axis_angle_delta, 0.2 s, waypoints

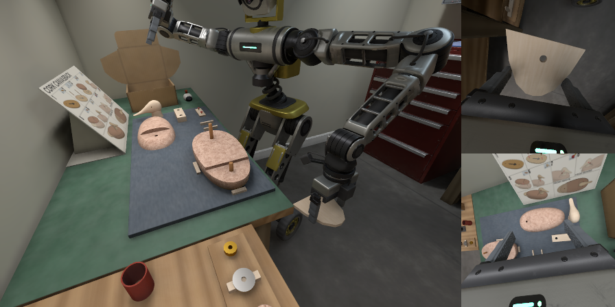R 404 -222 1153, 51 1 -86, -26 -95 -16, 99. L 298 488 737, 0 0 -100, -98 19 0, 101. Base. Camera 746 643 1197, -52 -66 -54, -76 65 -6

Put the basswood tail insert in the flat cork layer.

right position: 0.0 0.0 0.9
left position: 0.0 0.0 0.8; gripper: 9.9
